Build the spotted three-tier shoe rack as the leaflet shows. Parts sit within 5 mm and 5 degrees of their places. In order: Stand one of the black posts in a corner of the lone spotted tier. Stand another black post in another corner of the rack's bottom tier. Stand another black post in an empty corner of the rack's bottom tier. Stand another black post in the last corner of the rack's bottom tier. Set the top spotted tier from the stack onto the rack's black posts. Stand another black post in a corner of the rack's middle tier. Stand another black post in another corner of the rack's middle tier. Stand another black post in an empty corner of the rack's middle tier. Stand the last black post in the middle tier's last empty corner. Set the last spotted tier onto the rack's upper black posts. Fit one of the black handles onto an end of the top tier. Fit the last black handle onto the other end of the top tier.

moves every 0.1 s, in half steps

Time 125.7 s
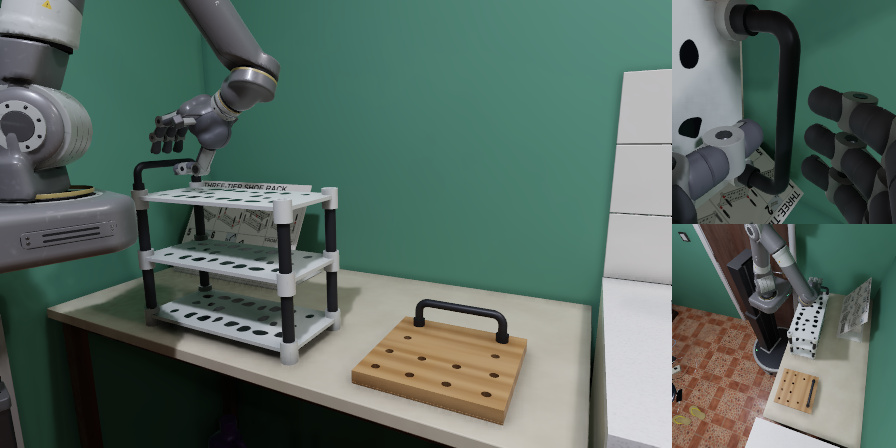C511 R412513501427554541453416526031t500472675i530526678m500526678r470526678e411403429

R579472463500512500500
R590478456499518497500
R595484453497522497500t500500501
R595490455496526499500
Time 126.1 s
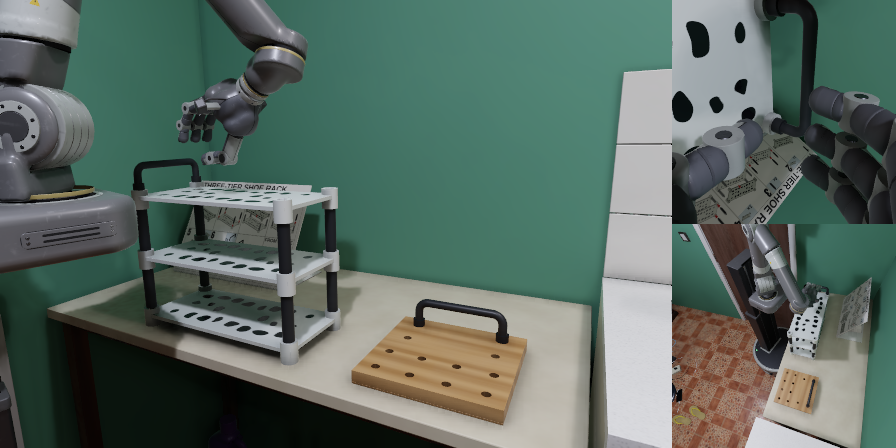C511 R433506491434556551456417533031t500471675i530527678m500526678r470526678e412402426

R596496458498528499500
R598502459499528497500
R596506458497530497500
R596510458496532499500
